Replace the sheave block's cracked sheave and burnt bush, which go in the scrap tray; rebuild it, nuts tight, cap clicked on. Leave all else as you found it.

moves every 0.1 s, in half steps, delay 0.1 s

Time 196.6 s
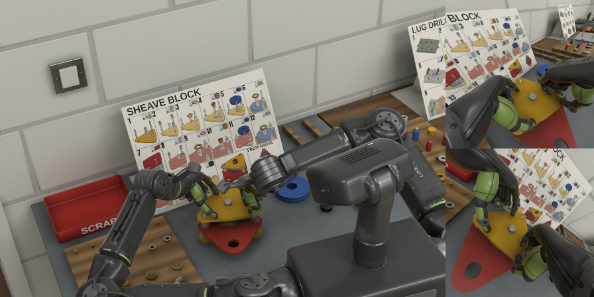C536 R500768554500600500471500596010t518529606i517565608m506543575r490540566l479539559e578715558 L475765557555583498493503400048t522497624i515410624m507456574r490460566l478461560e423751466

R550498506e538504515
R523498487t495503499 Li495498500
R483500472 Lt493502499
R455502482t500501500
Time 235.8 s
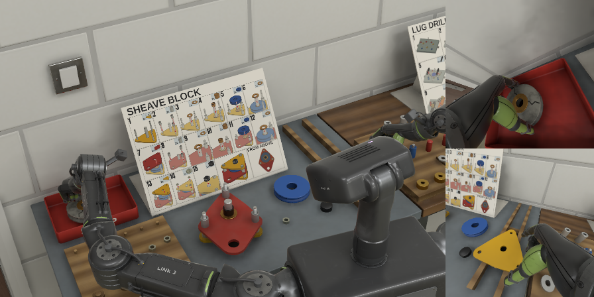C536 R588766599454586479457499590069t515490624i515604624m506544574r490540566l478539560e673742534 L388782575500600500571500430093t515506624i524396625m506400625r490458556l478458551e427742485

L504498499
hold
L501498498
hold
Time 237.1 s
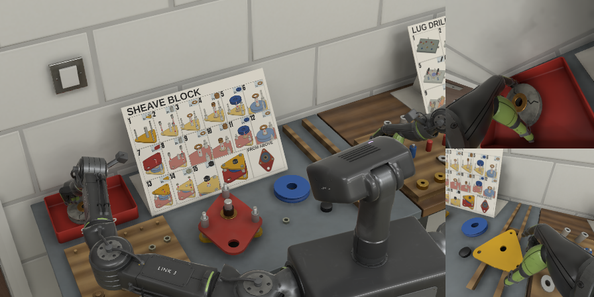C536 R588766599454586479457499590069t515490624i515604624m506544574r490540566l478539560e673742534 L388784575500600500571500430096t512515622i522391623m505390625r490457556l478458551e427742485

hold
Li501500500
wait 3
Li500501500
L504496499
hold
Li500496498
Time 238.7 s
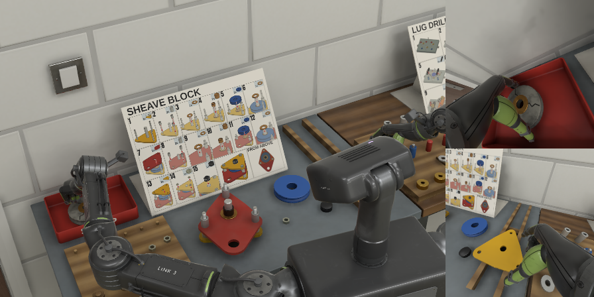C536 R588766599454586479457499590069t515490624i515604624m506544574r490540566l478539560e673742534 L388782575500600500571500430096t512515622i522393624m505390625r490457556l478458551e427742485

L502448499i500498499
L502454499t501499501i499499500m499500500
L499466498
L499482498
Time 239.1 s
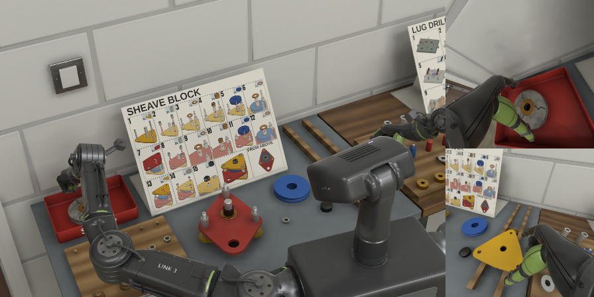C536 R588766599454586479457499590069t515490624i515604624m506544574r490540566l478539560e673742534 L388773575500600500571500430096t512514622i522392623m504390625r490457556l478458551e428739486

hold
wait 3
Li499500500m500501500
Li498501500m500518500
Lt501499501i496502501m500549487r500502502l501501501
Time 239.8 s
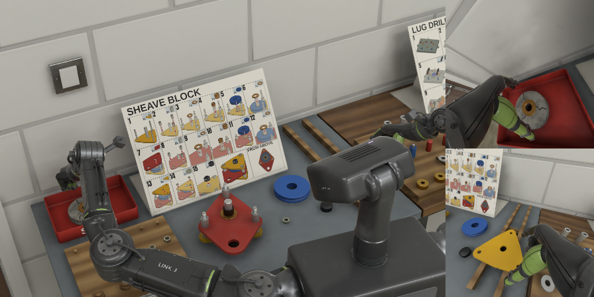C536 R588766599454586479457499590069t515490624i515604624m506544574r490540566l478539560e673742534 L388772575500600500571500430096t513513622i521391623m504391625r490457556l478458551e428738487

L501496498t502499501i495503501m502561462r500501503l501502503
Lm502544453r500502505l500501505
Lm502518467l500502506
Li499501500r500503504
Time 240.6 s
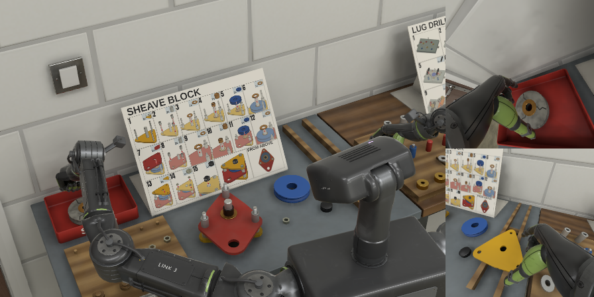C536 R588766599454586479457499590069t515490624i515604624m506544574r490540566l478539560e673742534 L388772575500600500571500430072t515512623i515395624m506456575r490461565l479461559e428738486

L499502498503504497500t500484500i499518497
L499504498508508491500t500486498i500516495
L497508497510514486500t500490493i501513484
L494514495513518481500t501489487i501506491
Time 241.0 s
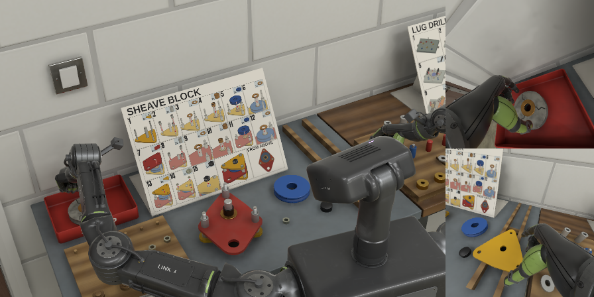C536 R588766599454586479457499590069t515490624i515604624m506544574r490540566l478539560e673742534 L388773575506600504567499425043t515495622i515416618m506456575r490460566l479461559e427740485

L494516495516520478500t501490485i500504492
L495514497516518478500t500495491i500502495
L495512497514516483500t499499498i500501499
L498508499510514486500t500495500i501505499m500500498r500499498l500500499
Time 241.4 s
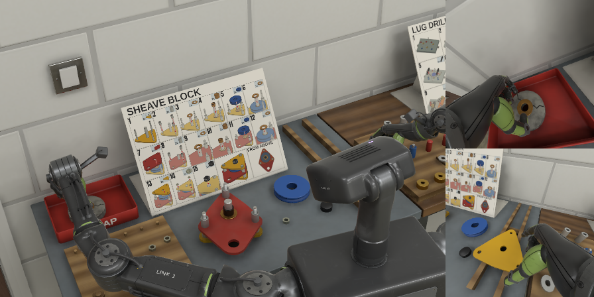C536 R588766599454586479457499590069t515490624i515604624m506544574r490540566l478539560e673742534 L387776575520597512557498418031t516485608i516421609m506456575r490460566l479461559e427742484

L499504498508508491500t500499498i500500499m500500499r500499500l500500501
L501500498505504494500m501500500
L501500498m500500501r500500501l500500501
hold
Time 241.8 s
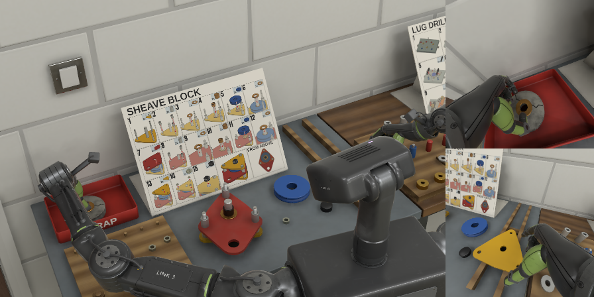C536 R588766599454586479457499590069t515490624i515604624m506544574r490540566l478539560e673742534 L387778575527595515552499415030t516484607i516422608m507456574r490459566l479461560e427744485

hold
hold
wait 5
L500514494
L501530489
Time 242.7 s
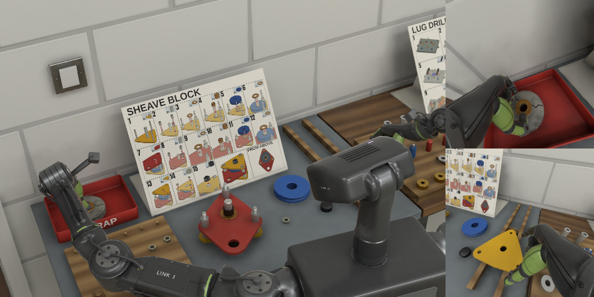C536 R588766599454586479457499590069t515490624i515604624m506544574r490540566l478539560e673742534 L387778575527595515552499415030t516484607i516421608m506456574r490459566l479461560e427744485

L500530492e496510489
L501522498e499506496
Le500502500
L501502498
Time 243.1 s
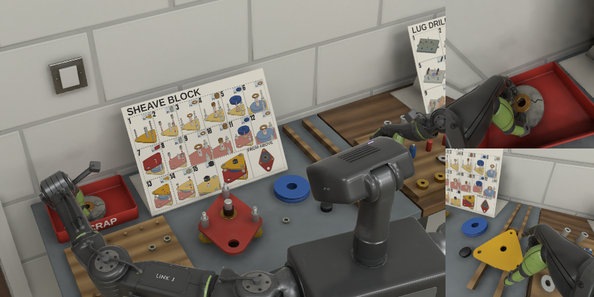C536 R588766599454586479457499590069t515490624i515604624m506544574r490540566l478539560e673742534 L387784574527595515552499415030t516484607i516421608m506456574r490459566l479461560e427746483

hold
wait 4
Lt501495499i501510500
hold
Li501505500
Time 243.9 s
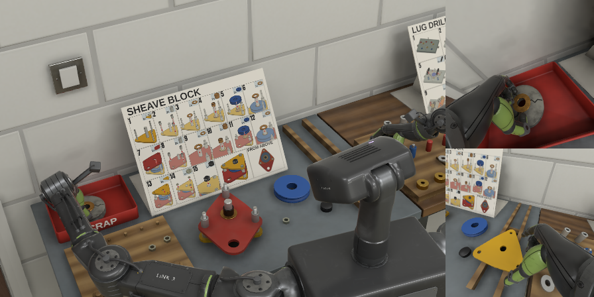C536 R588766599454586479457499590069t515490624i515604624m506544574r490540566l478539560e673742534 L387784574527595515552499415029t516483607i516423608m506456574r490459566l479461560e427746483

Lt500499500
Li500502500m500500499r500500499l500500499
Lt500496500i501505499m500500497r500500497l500500497
Lt500495499i501507498l501500497
Lm500500497r500500497
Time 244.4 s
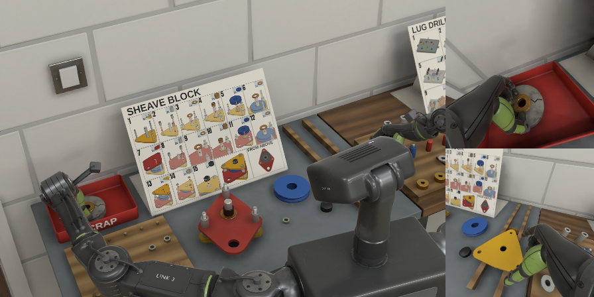C536 R588766599454586479457499590069t515490624i515604624m506544574r490540566l478539560e673742534 L387784574527595515552499415023t517481607i517428608m506456573r490459565l478461559e427746483

Lt500494498i501508498m500500497r499500497l501499497
Lm500500497
Lm500500497r500500497l500500498
Lm500500497r500499497l500500498
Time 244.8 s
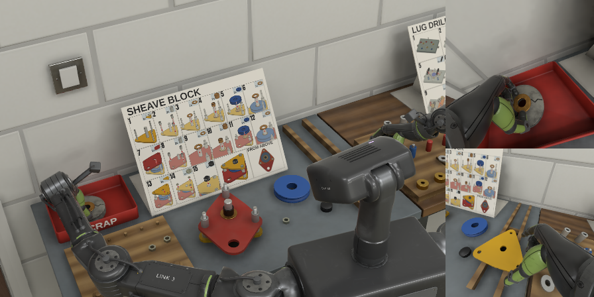C536 R588766599454586479457499590069t515490624i515604624m506544574r490540566l478539560e673742534 L387784574527595515552499415023t517480607i517428608m506456569r490460561l479460555e427746483

L502498499
L502490499m500500497r500499497l500499498
L502474499500502500500
L501448498t500496499i501506498m500499497r500499498l500499498
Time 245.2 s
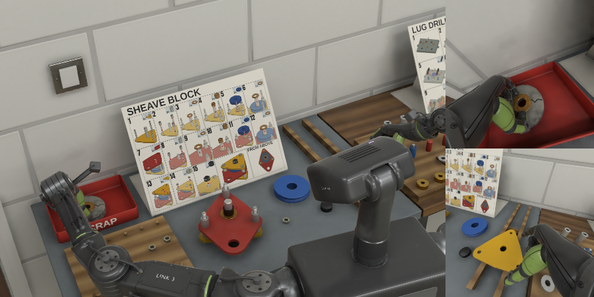C536 R588766599454586479457499590069t515490624i515604624m506544574r490540566l478539560e673742534 L387784574527595515552499415023t517480607i517428608m506456566r490459558l479460553e427746483

L504426493500506500500t499498499i500505498m500499499l500499499
L511406482500510500500m500500501r500499501l500500501
L522412464501514502500m500500502r500500502
L537440436501514502500t500498499m500500502
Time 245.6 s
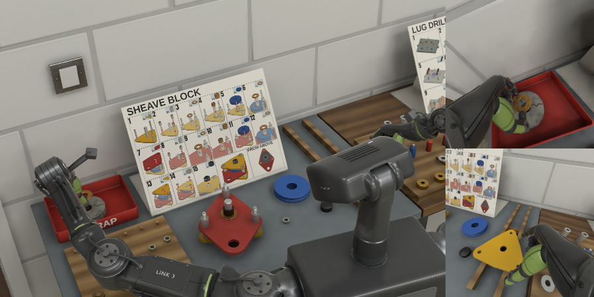C536 R588766599454586479457499590069t515490624i515604624m506544574r490540566l478539560e673742534 L389767572528595514547499412023t516480607i517428608m506456564r490458557l478459552e426740482

L555470420500512500500t500497499l501500501e478502400
L573488423499514498500i501506498e486506393
L591496441499514498500t500496498l501500500
L604500464499514498500t500495498i501507498m500500498r499499498l500499499
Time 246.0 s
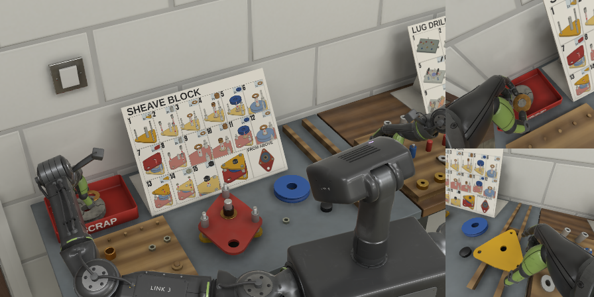C536 R588766599454586479457499590069t515490624i515604624m506544574r490540566l478539560e673742534 L399761558528595512540500408023t516480607i517428608m506455566r490458559l479459553e423740465

L610500483499514498500l500499498
L612500497499514498500t500494498i501508497
L612498505499514498500m500500499r500500499
L613498514499514498500l500500499
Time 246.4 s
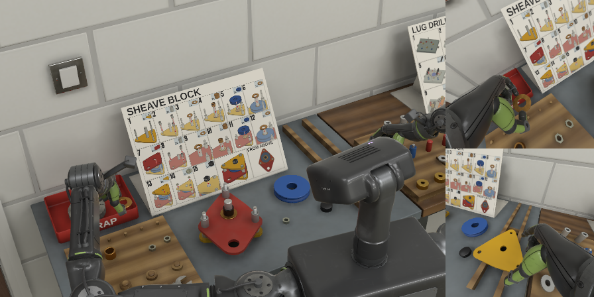C536 R588766599454586479457499590069t515490624i515604624m506544574r490540566l478539560e673742534 L424762554529595508529500404023t516480607i517428608m506455564r490457557l478458552e423742456

L608500519499514498500
L608500525499516498500
L607498528499514498500t500495498i501507497m500499499e502494547
L606498530500514500500t500496498i501507498r500499499e504492555
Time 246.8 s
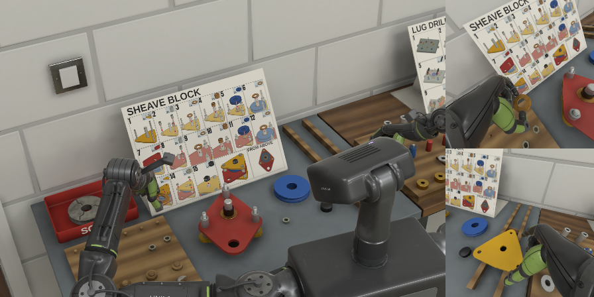C536 R588766599454586479457499590069t515490624i515604624m506544574r490540566l478539560e673742534 L448762558530595505519499402023t516480607i517428608m506455563r490457556l478458551e423741464

L605498535502514499500t500498499i501505499m501500500r500499500e508488560
Re500500500 L603498535500514500500m500501502r500500501l501501502e511492570
L602496538500514500500m500501503r500501502e515496575
L600496540501512498500r500501502l501501502e520496578
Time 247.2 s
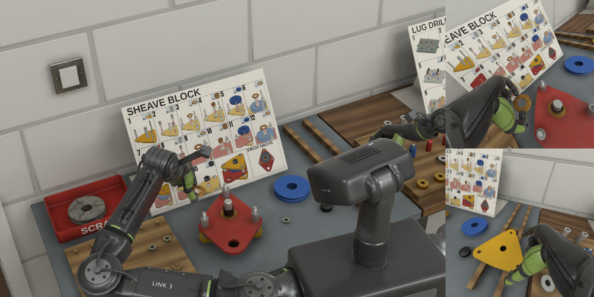C536 R588766599454586479457499590069t515490624i515604624m506544574r490540566l478539560e673743534 L467762565530595502510499401023t517480607i517428609m507455563r490457556l478458551e424740474

L600500540499512498500e527492580
L600498540500514500500
L599498543500514500500
L599496543502512499500
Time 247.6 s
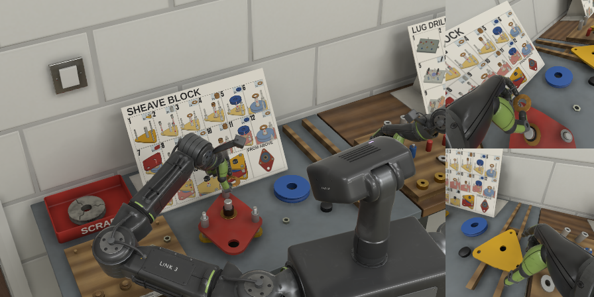C536 R588767599454586479457499590069t515490624i515604624m506544574r490540566l478539560e673742534 L489762574531595498500498400023t517480607i517428609m506456566r490458558l479460553e430738492

L598498545502512499500
L596498546502514499500m500500501r500501501l500500501
L596500546502514499500i501505498e562492573
L596506546502512499500t500497499e567488567
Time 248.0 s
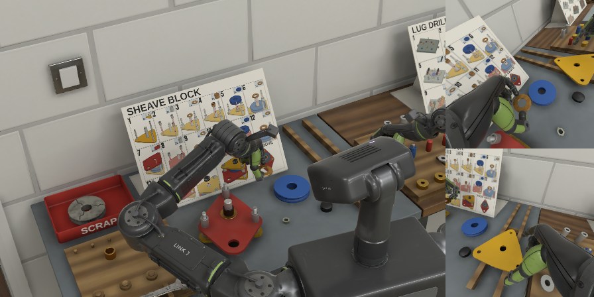C536 R588766599454586479457499590069t515490624i515604624m506544574r490540566l478539560e673742534 L513762586531595495489498401023t517480607i517428609m506456566r490458559l478460553e445737513

L584524541502512499500t500496498i501506497m500500499r500499499l500499499e561502557
L559558530502512499500t500495498i501507497m500500498r500499498l500499498
L532576517502510499500m500500497
L512572505502508499500t500494498i501508497r500499498
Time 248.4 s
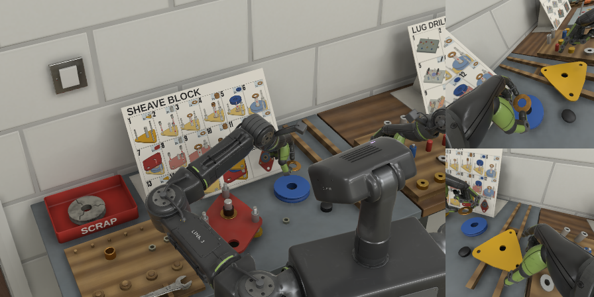C536 R588766599453586479457499590069t515490624i515604624m506544574r490540566l478539560e673742534 L529771594530595492480499402023t517480607i517428608m506456565r490458558l478459552e455741522

L501552498t500495498i501507497l500500499
L497530497t499497498i500505498
L499514498t499498499m500500501r500500501l501500500
Lm500500502r500501502l501500501
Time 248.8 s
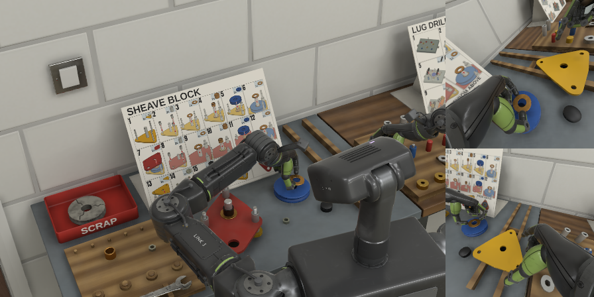C536 R588766599453586479457499590069t515490624i515604624m506544574r490540566l478539560e673742534 L530781594530595492477499403023t516480607i517428608m506456563r490457557l478459551e455746522

Lt500498499m500500503l501501502
hold
hold
hold
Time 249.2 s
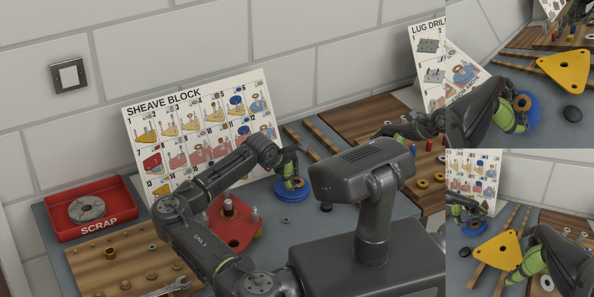C536 R588766599453586479457499590069t515490624i515604624m506544574r490540566l478539560e673742534 L530781594530595492477499403023t516480607i517428608m506456566r490458559l479460553e455746522

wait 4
L497498497
hold
L497498497
hold
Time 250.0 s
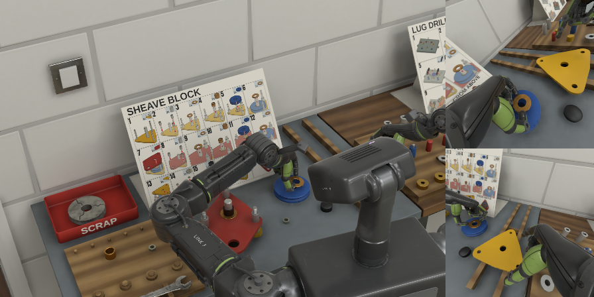C536 R588766599453586479457499590069t515490624i515604624m506544574r490540566l478539560e673742534 L530781594530595492477499403023t516480607i517428608m506456566r490458559l479460553e455746522

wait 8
L489504497
L480512496
L482514497
L491512499
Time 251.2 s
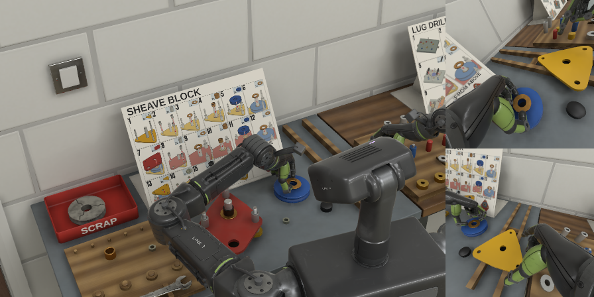C536 R588766599453586479457499590069t515490624i515604624m506544574r490540566l478539560e673742534 L527783594530595492477499403023t516480607i517428608m506456566r490458559l479460553e453747520

hold
hold
L499498498
hold
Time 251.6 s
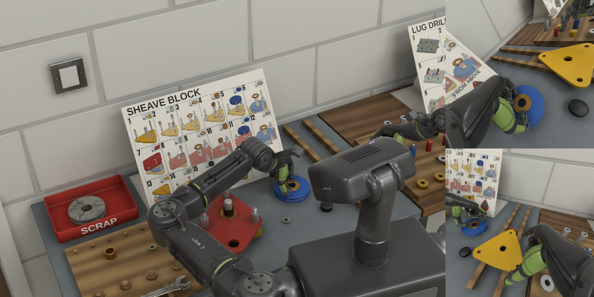C536 R588766599453586479457499590069t515490624i515604624m506544574r490540566l478539560e673742534 L527784594530595492477499403023t516480607i517428608m506456566r490458559l479460553e453748520

hold
L499498496
hold
L499500498
L499500498
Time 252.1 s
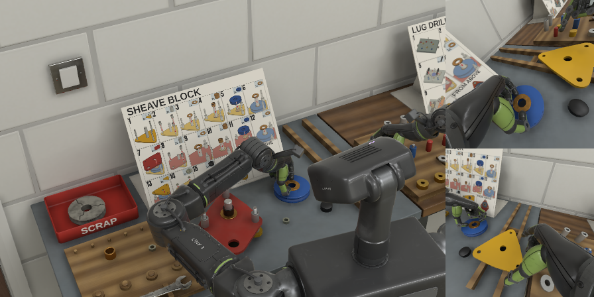C536 R588766599453586479457499590069t515490624i515604624m506544574r490540566l478539560e673742534 L527785594530595492477499403023t516480607i517428608m506456566r490458559l479460553e453748520

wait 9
Lt499498499i500504499r500500501
Lt500499500i500501500r500500501
Lt500501500i500499500r500500499
Lt498503500i500497500r500500499
Lt499505501i499495500
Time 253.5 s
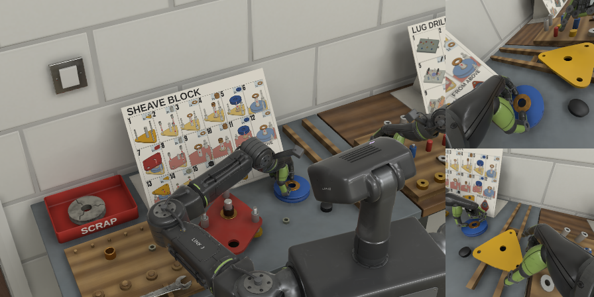C536 R588766599453586479457499590069t515490624i515604624m506544574r490540566l478539560e673742534 L527785594530595492477499403024t516481607i517428608m506456566r490458559l479460553e453748520

Lt498505502i499494500m500501503r500501503l500500502
Lt499505502m500501505r500501505l500501504
Lt499504501m500500506
Lr500501504l500501504
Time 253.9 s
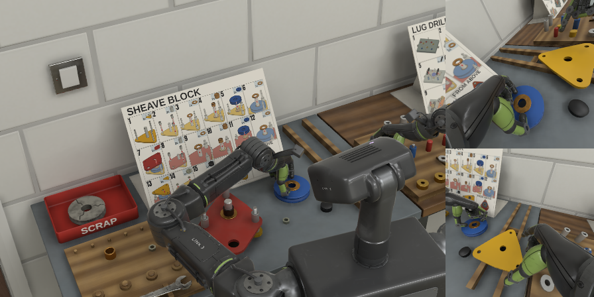C536 R588766599453586479457499590069t515490624i515604624m506544574r490540566l478539560e673742534 L527784594530595492477499403030t515485608i516422608m506457570r490459562l478460556e453748520

Lt500503500m500500503r500500502l500500502
L499500496t500502500r500500502
L499488496r500500501l501500501
L497472497t500501500
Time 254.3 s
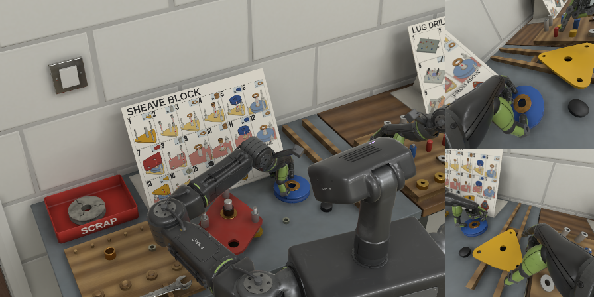C536 R588766599453586479457499590069t515490624i515604624m506544574r490540566l478539560e673742534 L527784594529595492477499403033t515487608i516421608m506457574r490459565l478461559e453748520

L491450492t501498499
L483434484
L479426479t500498499e486460488
L477426480e485460486
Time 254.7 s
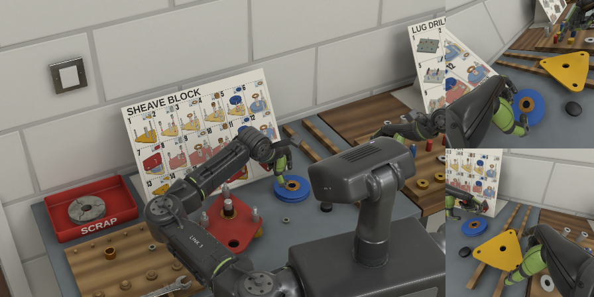C536 R588766599453586479457499590069t515490624i515604624m506544574r490540566l478539560e673742534 L525774592530595493477499403031t516485607i516421608m506457574r490460566l479461559e452744520

L480440483e491472490
L485460486e493480492
L491478492e496486495
L497490497e500498500
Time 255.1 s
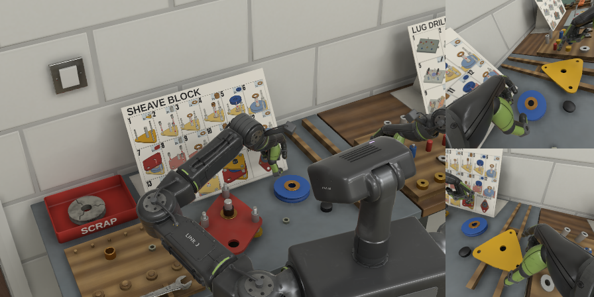C536 R588766599453586479457499590069t515490624i515604624m506544574r490540566l478539560e673742534 L521763589530595493477500403031t516485607i516421608m506457574r490460566l479461559e449737517

hold
hold
hold
hold
hold
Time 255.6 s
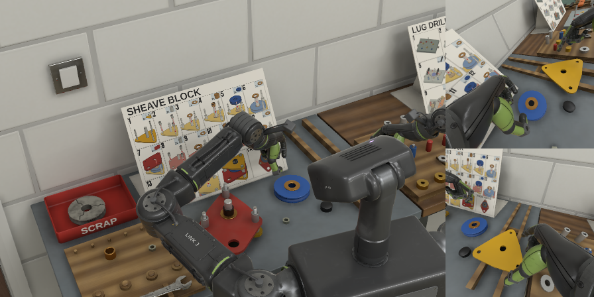C536 R588766599453586479457499590069t515490624i515604624m506544574r490540566l478539560e673742534 L521762589530595492477499403031t516485607i516421608m506457574r490460566l479461559e449737517

Lt501500501i500499501
Lt501503507i499495509
Lt504512514i499485515
Lt499521515i499481514
Lt497522509i501481506
Lt498516502
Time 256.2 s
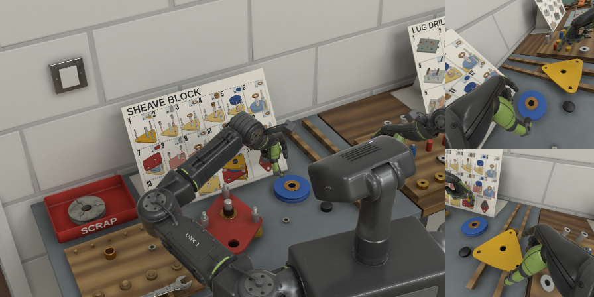C536 R588766599453586479457499590069t515490624i515604624m506544574r490540566l478539560e673742534 L521762589530595492477499403057t517501623i514402624m506457574r490460566l479461559e449737517

Lt499507499i501495499
hold
hold
hold
L491480490501502504500t500489501i500512502
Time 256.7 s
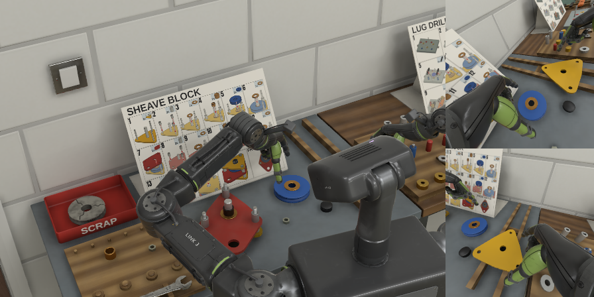C536 R588766599453586479457499590069t515490624i515604624m506544574r490540566l478539560e673742534 L521762589530595492477499403071t515512623i515395623m506457574r490460566l479461559e449737517

L480464481502506508500t500484501i500519502
L456464459504510511500t500485501
L431478439507512515500t500488500i500512500
L418488429507514517500t500486500i500512500
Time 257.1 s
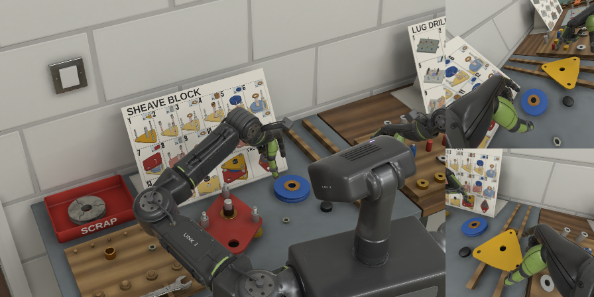C536 R588766599453586479457499590069t515490624i515604624m506544574r490540566l478539560e673742534 L517757585524597493473500404048t515497624i515411625m506457574r490460566l479461559e446734514

L415496428505514517500t500497500i500503500e446496427
L415498428506514519500t500489499i500510499m500500499r500500499l500500499
L420498428506514519500t500497500i500504500m500500501r500500501l500500501
L428502434505514515500l500500501
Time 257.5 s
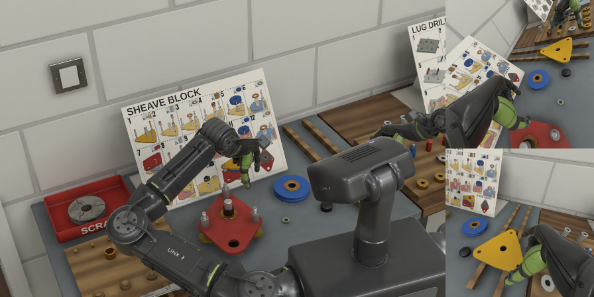C536 R588766599453586479457499590069t515490624i515604624m506544574r490540566l478539560e673742534 L496756569509600497463501407030t515485624i515423625m506457574r490460565l479461559e432734494

L439510445504512513500t500499500i500502500m500500501r500500501l500500501
R499498498 L460514464503508510500t501485498i502516497m500500498r500500498l500500498
L482514482502504506500t500498500i499500500m500500499r499500500l500500499
L494508494i499496501
